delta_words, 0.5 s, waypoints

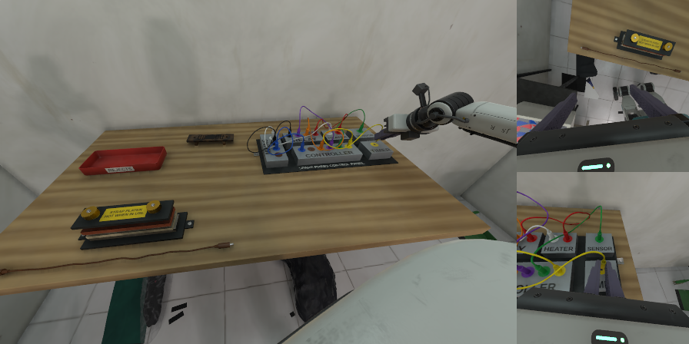R 465 359 609, 4 71 71, 100 0 -5, 12. L -449 152 60, 0 100 0, 88 0 48, 128. Base. Head -29 42. Camera 439, 0 66 75, 100 0 0

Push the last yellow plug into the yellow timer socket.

R left 1 down 13 away 1 tipaway 0 close 12 L right 0
